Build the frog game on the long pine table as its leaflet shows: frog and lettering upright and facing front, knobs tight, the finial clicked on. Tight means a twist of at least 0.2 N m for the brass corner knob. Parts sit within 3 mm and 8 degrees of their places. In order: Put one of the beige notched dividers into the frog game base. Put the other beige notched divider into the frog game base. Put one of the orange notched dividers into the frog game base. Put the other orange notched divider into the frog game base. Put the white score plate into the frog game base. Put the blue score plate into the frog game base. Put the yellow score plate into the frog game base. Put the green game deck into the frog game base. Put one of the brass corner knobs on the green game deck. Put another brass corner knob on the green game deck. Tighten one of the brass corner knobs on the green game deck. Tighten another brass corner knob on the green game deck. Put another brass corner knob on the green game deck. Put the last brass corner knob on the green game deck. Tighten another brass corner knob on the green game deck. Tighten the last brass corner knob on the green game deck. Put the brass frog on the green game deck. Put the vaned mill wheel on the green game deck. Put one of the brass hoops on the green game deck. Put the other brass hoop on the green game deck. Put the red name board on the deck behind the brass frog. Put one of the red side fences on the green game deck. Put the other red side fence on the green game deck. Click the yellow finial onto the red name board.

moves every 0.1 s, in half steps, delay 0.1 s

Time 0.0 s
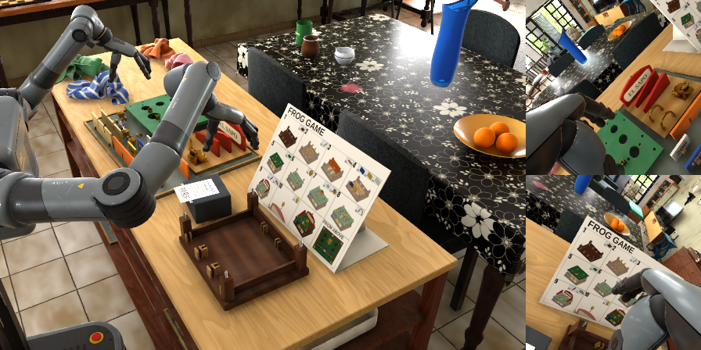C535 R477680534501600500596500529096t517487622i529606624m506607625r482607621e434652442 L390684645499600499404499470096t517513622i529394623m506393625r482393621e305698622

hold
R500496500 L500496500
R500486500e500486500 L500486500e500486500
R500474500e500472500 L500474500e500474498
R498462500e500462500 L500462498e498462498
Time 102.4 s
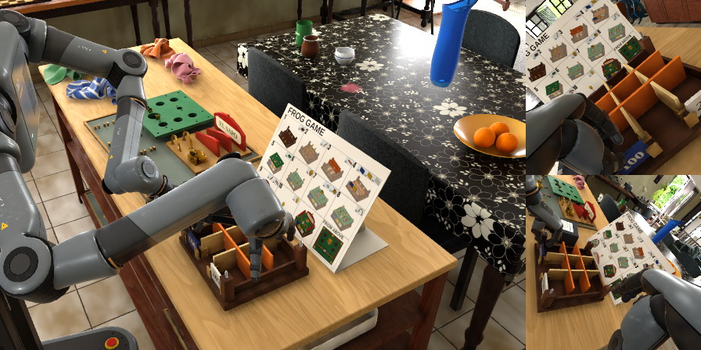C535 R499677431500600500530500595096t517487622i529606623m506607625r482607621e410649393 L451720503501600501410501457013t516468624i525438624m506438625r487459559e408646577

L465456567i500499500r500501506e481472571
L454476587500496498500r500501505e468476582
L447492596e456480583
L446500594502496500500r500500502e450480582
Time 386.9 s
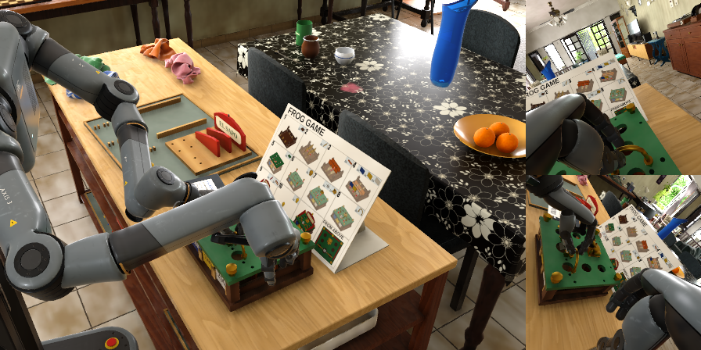C535 R504687430501600500529500596034t516522623i526571624m506571624r487540567e412649395 L482704476535593492420525445004t516465624i524446625m506444624r487458560e406655548

hold
hold
L498500500498494504500
L498502502497490508500e505492488
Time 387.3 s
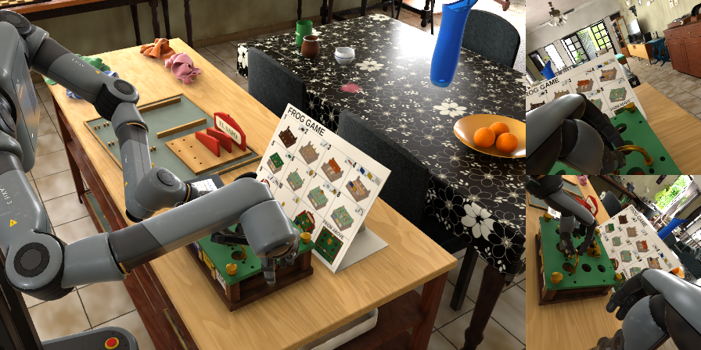C535 R504687430501600500529500596034t516522623i526571624m506571624r487540567e412648395 L482704476534594492421525445004t516465624i524446625m506444624r487458560e406655548

L500504502497488510500
L500502502497490508500e507486487
L498500500498494504500
hold
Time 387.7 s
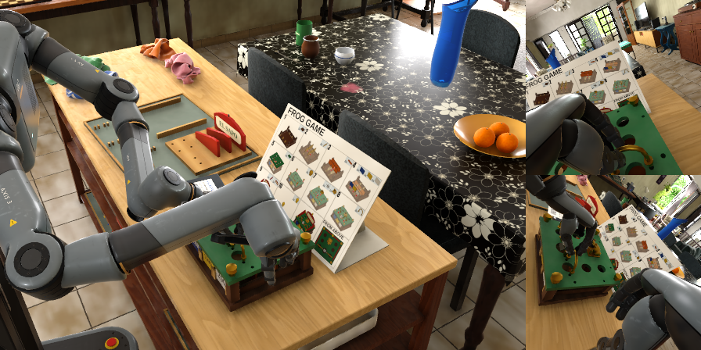C535 R504687430501600500529500596034t516522623i526571624m506571624r487540567e412648395 L481705476529595493424518438004t516465624i524446625m506444624r487458560e407653545

hold
L500500500
hold
hold
L500502500498500502500
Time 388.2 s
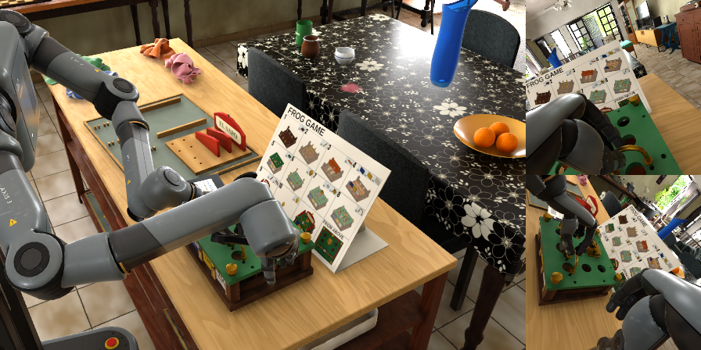C535 R504687430501600500529500596034t516522623i526571624m506571624r487540567e412648395 L481705476529595493424518437004t516465624i524446625m506444624r487458560e407653544

L500504500e506492502
L500506500e510486501
L498508500500500502500e508488501
L498508500e506490500
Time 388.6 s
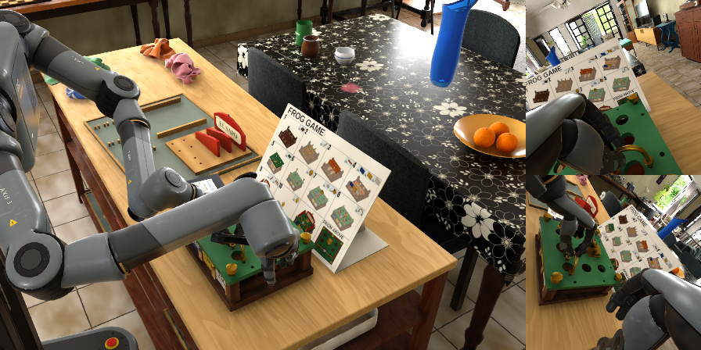C535 R504687430501600500529500596034t516522623i526571624m506571624r487540567e412649395 L481707476528596492424517437004t516465624i524446625m506444624r487458560e408651545

L500508500e504492500
Le502494500
hold
hold
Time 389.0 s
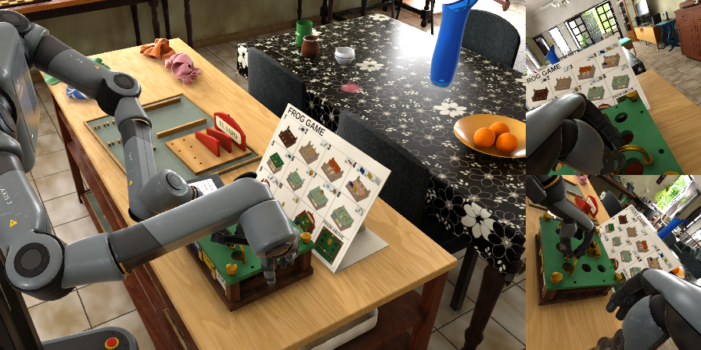C535 R504687430501600500529500596034t516522623i526571624m506571624r487540567e412649395 L481708476527596492424517437004t516465624i524446625m506444624r487458560e409650544

hold
L500506500
L500510500e502494498
L498508500e504492500
L500502502
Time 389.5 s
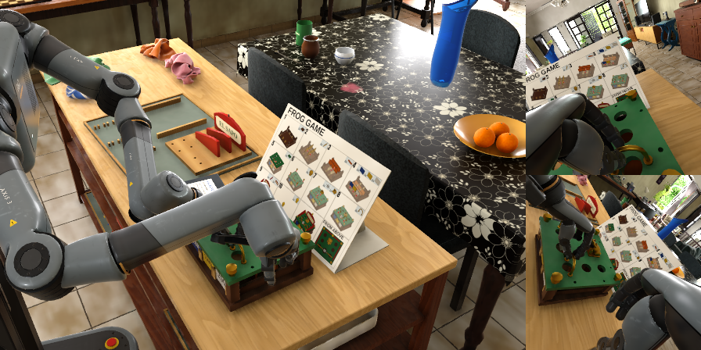C535 R504687430501600500529500596034t516522623i526571624m506571624r487540567e412649395 L481709476527596492424517437003t516465624i524446625m506444624r487458560e409649544

hold
hold
Lt501495499i500503499
Lt500498500i500501500m500501500
Lt500501500i500499500m500499500
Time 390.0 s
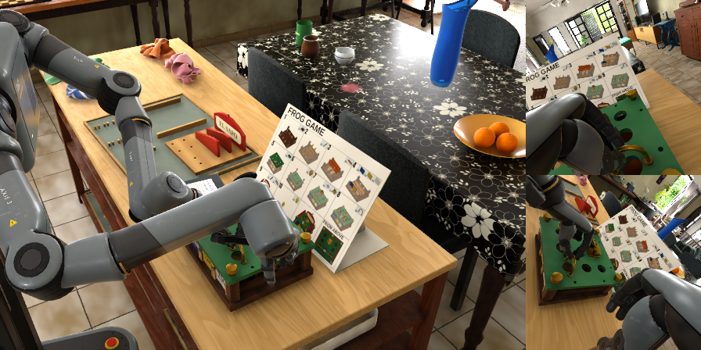C535 R504687430501600500529500596034t516522623i526571624m506571624r487540567e412649395 L481709476527596492424517437004t516465624i524445625m506444624r487458560e409649544

Lt500501500i500499500m500498500
Lt500502500i500498500m500497500
Lt500503500i500497500m500497500
Lt500505500i501493500m500494500r500500501
Lt501506500i501491500m500494500r500501504
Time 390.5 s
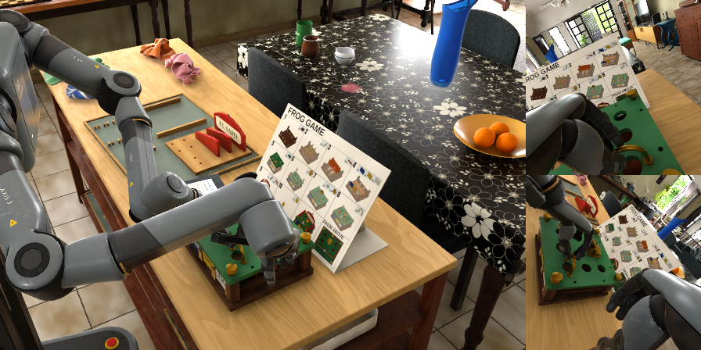C535 R504687430501600500529500596034t516522623i526571624m506571624r487540567e412649395 L482709476527596492424517437010t516468624i524443625m506440624r487458560e409649544

Lt501504499m500495500r500501505
Lr500501505
hold
hold
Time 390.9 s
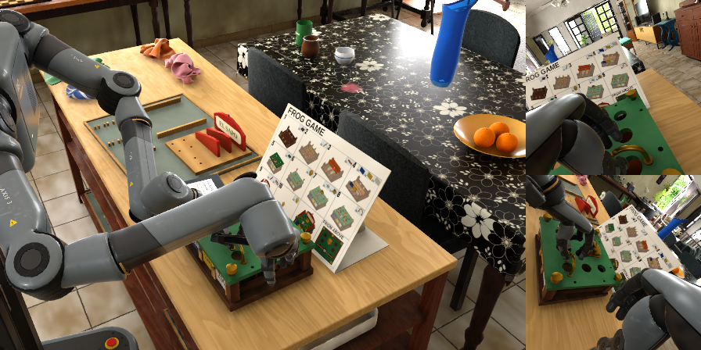C535 R504687430501600500529500596034t516522623i526571624m506571624r487540567e412649395 L482709476527596492424517437021t517472623i525435625m506435624r487459566e409649544

Lr500500501
hold
L498498500e506490502
L500496500
L500494500
L500484500
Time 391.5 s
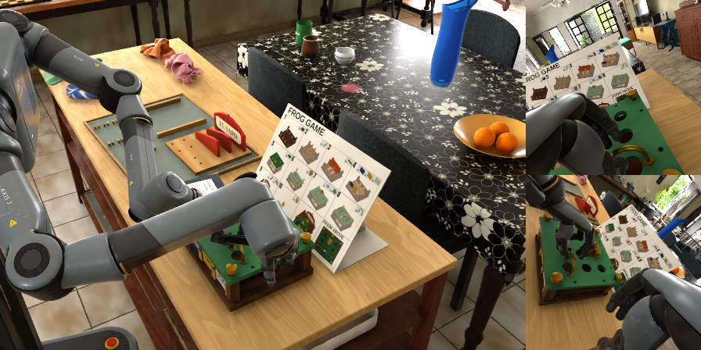C535 R504687430501600500529500596034t516522623i526571624m506571624r487540567e412649395 L481709476527596492424517437021t517472623i525435625m506435624r487459566e410647544

L498472504
L498468524500500502500
L495472550
L493486579502502504500e506490580
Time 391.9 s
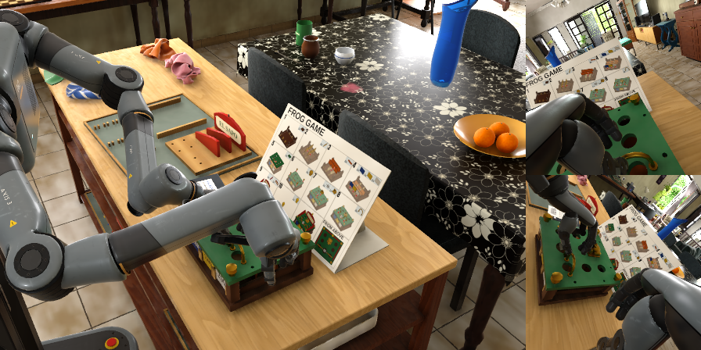C535 R504687430501600500529500596034t516522623i526571624m506571624r487540567e412649395 L481703480527596492424516437021t517472623i525435625m506435624r487459566e412646552

L493498597e499490594
L493502603502502504500e491494595
L491504603502500506500e484494591
L491504603502500506500e478490590
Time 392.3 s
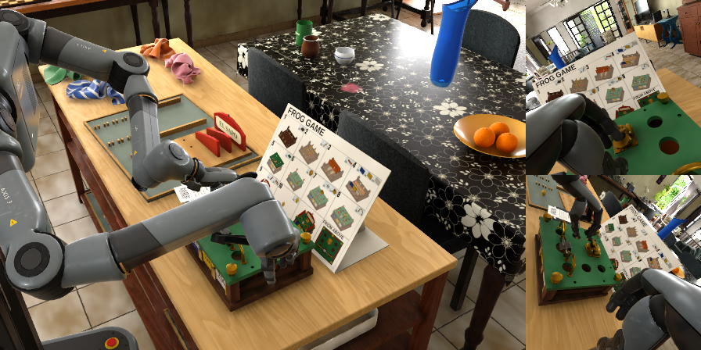C535 R504687430501600500529500596034t516522623i526571624m506571624r487540567e412649395 L480702501524597493422515439021t517472623i525435625m506435624r487459566e410644573

L491502603504502504500e474486586
L491502603504502504500e468484582
L491502603502500504500e463484579
L491502603502500504500e461480573
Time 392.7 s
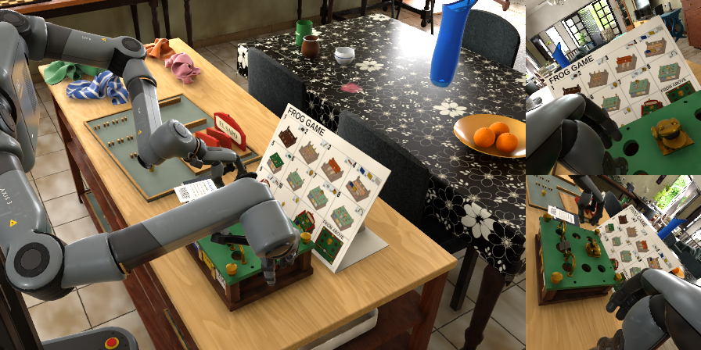C535 R504687430501600500529500596034t516522623i526571624m506571624r487540567e412649395 L478703524521598495421514440021t517472623i525435625m506435624r487459566e403641591

L491502603502502506500e459478569
L493502603502502506500e454476565
L493502603502500504500e452476559
L493500603502500504500e452474553
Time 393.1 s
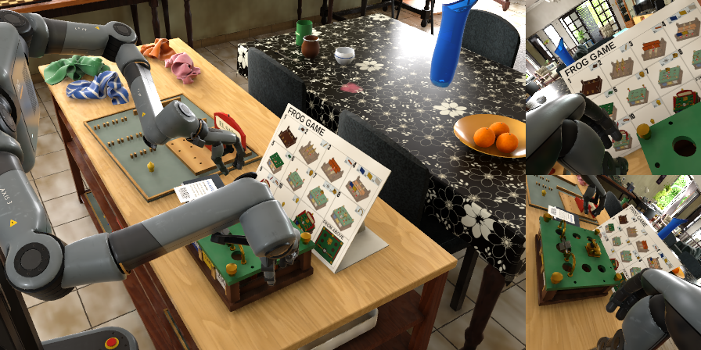C535 R504687430501600500529500596034t516522623i526571624m506571624r487540567e412648395 L476704547518598497420512441021t517472623i525435625m506435624r487459566e393635606

L491502603502502504500e451472549
L491502603502502504500e451474544
L491502603502500504500e452474537
L491502603502500504500e454470533
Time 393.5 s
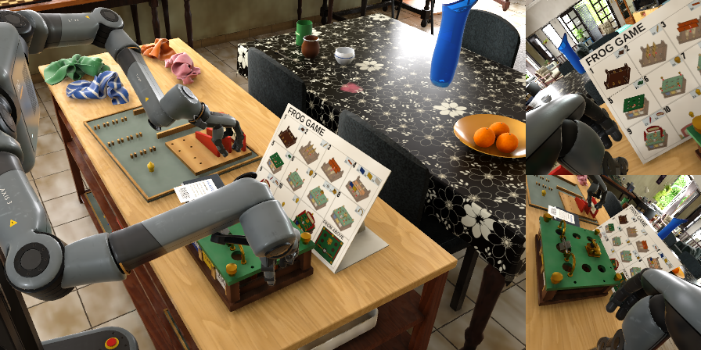C535 R504687430501600500529500596034t516522623i526571624m506571624r487540567e412649395 L474704570515599498420511442021t517472623i525435625m506435624r487459566e382629616

L491502603502502504500
L493500603502502504500
L493500603504500504500
L491502603504500504500
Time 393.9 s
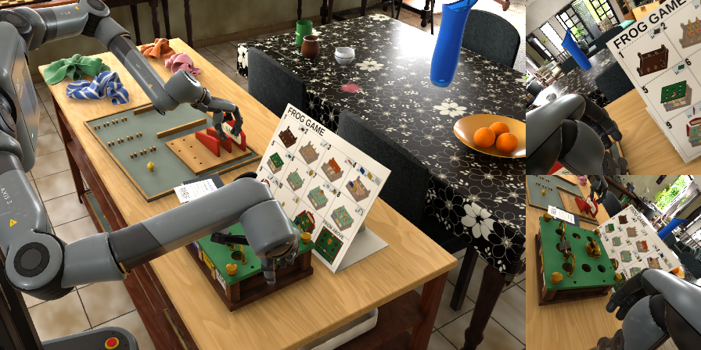C535 R504687430501600500529500596034t516522623i526571624m506571624r487540567e412649395 L473704593512599500419509443021t517472623i525435625m506435624r487459566e373624622

L491502603502500504500e469476514
L491502601502502504500e477476510
L493500603502502504500
L491502603502500504500
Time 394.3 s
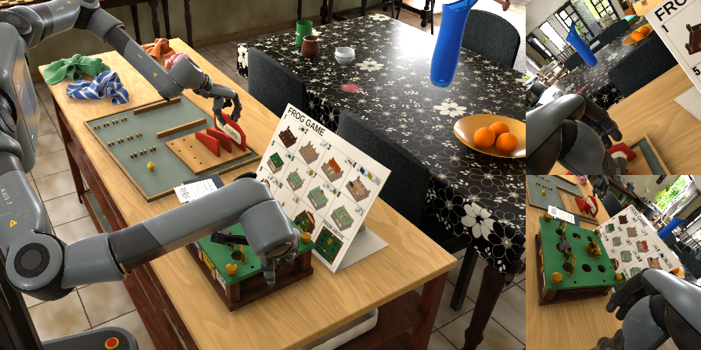C535 R504687430501600500529500596034t516522623i526571624m506571624r487540567e412648395 L471705612509600502418508443021t517472623i525435625m506435624r487459566e368621624

L491504601502500504500
L493510595502502504500
L494522585
L496534552502500502500
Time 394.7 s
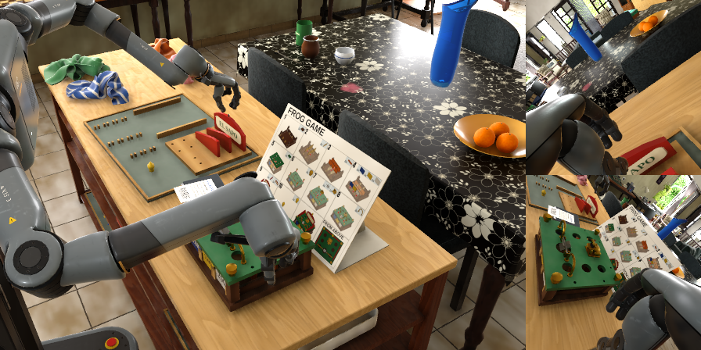C535 R504687430501600500529500596034t516522623i526571624m506571624r487540567e412648395 L470707637505600503417506444021t517472623i525435625m506435624r487459566e365620625

L498536522e510516495
L498524504e506508498
L500506500
hold
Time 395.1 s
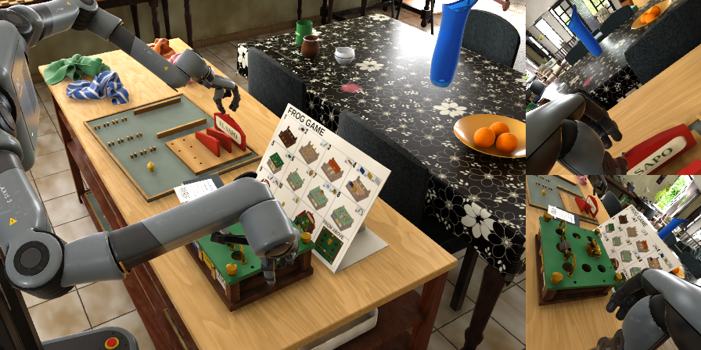C535 R504687430501600500529500596034t516522623i526571624m506571624r487540567e412648395 L469713642505600504417506445021t517472623i525435625m506435624r487459566e367622624

hold
L500512500
L500526502502500498500
L500532500
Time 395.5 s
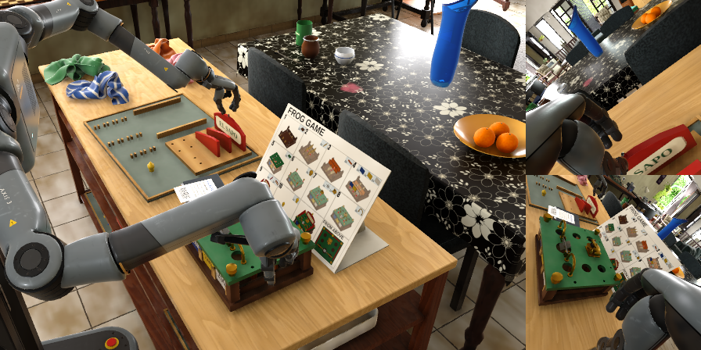C535 R504687430501600500529500596034t516522623i526571624m506571624r487540567e412649395 L469714642505600504417506444021t517472623i525435625m506435624r487459566e367623624

L500532500
L500530500
L500528498
L500516500
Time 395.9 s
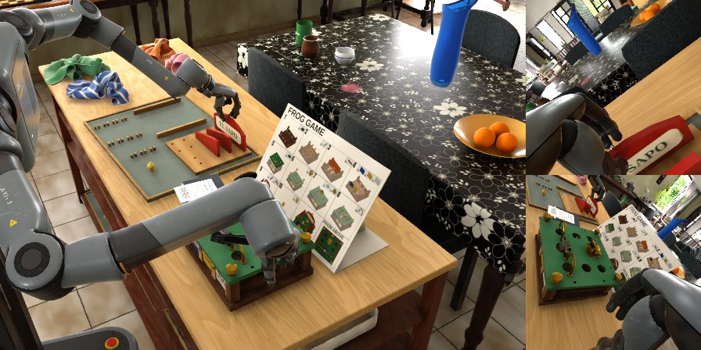C535 R504687430501600500529500596034t516522623i526571624m506571624r487540567e412649395 L469721642505600504417507445021t517472623i525435625m506435624r487459566e368628623

hold
hold
hold
Lt500496500i499507499m500505500
hold
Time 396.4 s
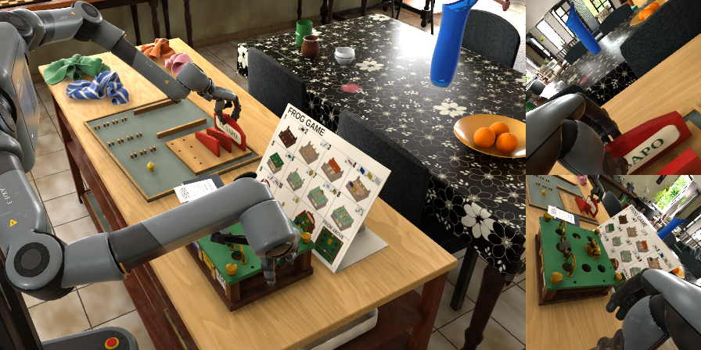C535 R504687430501600500529500596034t516522623i526571624m506571624r487540567e412649395 L469723642506600505417507445020t517472623i525436625m506435624r487459566e369630622

Lm500505500
Lt500497500i500504500m500505500
Lt500497500i500504500m500505500
Lm500505500
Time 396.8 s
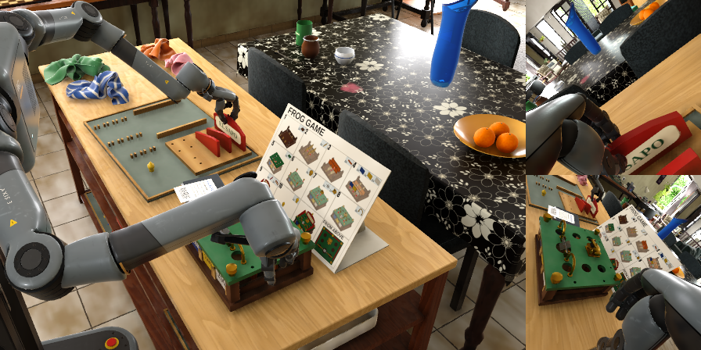C535 R504687430501600500529500596034t516522623i526571624m506571624r487540567e412649395 L469723642506600505417507445009t517468623i524443625m506442625r487459566e369630622

Lt500501500i500503500m500505500
Lt500497499i500501499m500501499
Lt501489497i500504498m500504497r500500498
Lt502481494i499507497m500506496r500500497
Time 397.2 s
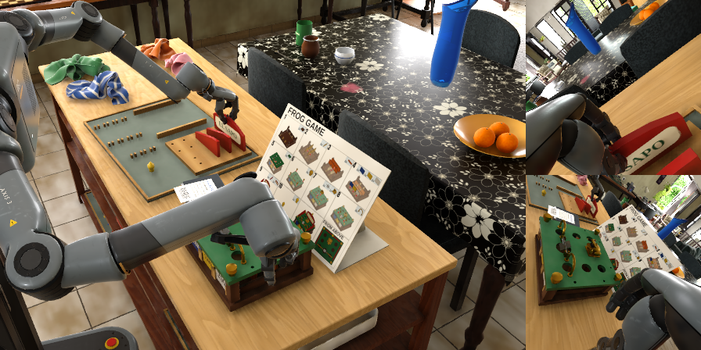C535 R504687430501600500529500596034t516522623i526571624m506571624r487540567e412649395 L469723642506600505417507445007t517467623i524444624m506444624r487459566e369630622

Lt502481494i499508497m500508496
Li499509497r500500497
Lm500509496r500500497
hold
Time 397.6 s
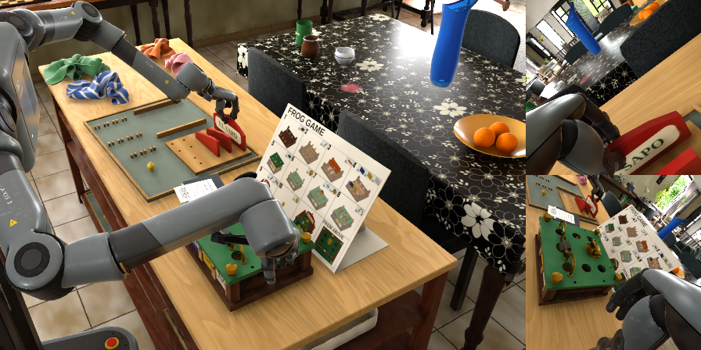C535 R504687430501600500529500596034t516522623i526571624m506571624r487540567e412649395 L469723642506600505417507445005t517465623i524444624m506444624r487459563e369630622

Lr500500497
L500490500
L500472500
L500448500r500499498
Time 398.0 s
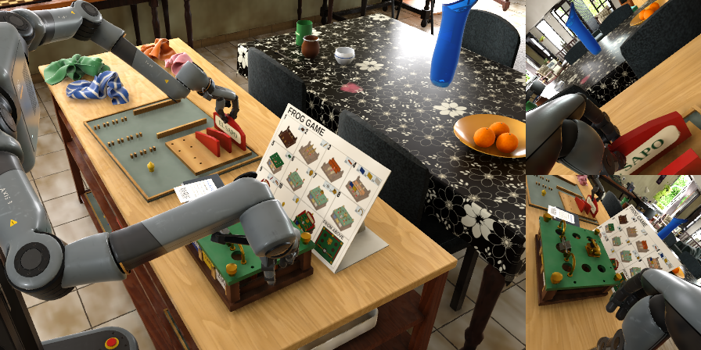C535 R504687430501600500529500596034t516522623i526571624m506571624r487540567e412649395 L469721642506600505417507445005t517466623i524444624m506444624r487459559e368628623

L500426500e489448511
L500408496
L500398494m500508496r500499498
L506402477
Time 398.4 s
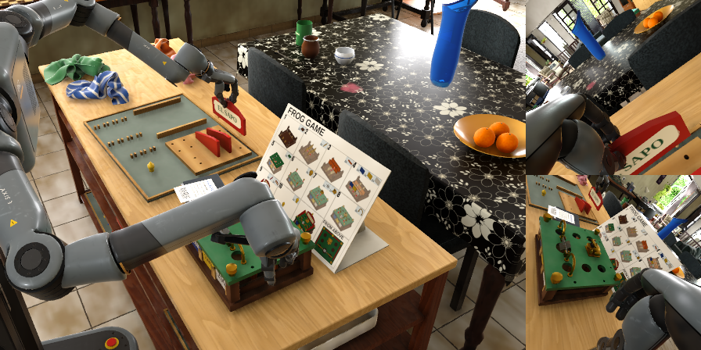C535 R504687430501600500529500596034t516522623i526571624m506571624r487540567e412649395 L469702642506600505417508444005t517466623i524444624m506445624r487458557e364616625

L516414449
L523434424498502502500
L528454410e526480492
L531472402500502502500
